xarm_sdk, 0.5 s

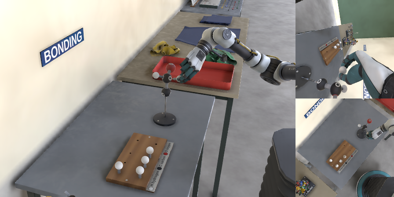R 521 -337 248, 67 7 -74, -9 100 1, 22, tips 15 27 125, 24 64 126, 6 64 126, -10 43 56, -22 42 51. Base. Camera 431 910 823, 16 -86 -48, -98 -19 2
arm.set_servo_cartesian([520.6, -336.9, 248.5, 179.0, 42.6, -175.5])
arm.set_gripper_position(192)
arm.move_thumb(15.4, 27.4, 124.5)
arm.move_index(23.6, 63.7, 125.5)
arm.move_middle(6.2, 64.4, 125.7)
arm.move_ring(-10.0, 43.3, 55.7)
arm.move_little(-21.9, 41.9, 50.6)
base.move(0.0, 0.0, 0.0)

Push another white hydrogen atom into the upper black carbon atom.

arm.set_servo_cartesian([524.8, -341.8, 247.9, 180.3, 42.7, -174.4])
arm.set_gripper_position(61)
arm.move_thumb(15.4, 42.4, 120.5)
arm.move_index(23.1, 56.1, 123.5)
arm.move_middle(5.7, 55.9, 122.6)
arm.move_ring(-10.1, 43.5, 55.6)
arm.move_little(-21.5, 41.9, 50.5)
base.move(-0.1, -0.1, 0.0)
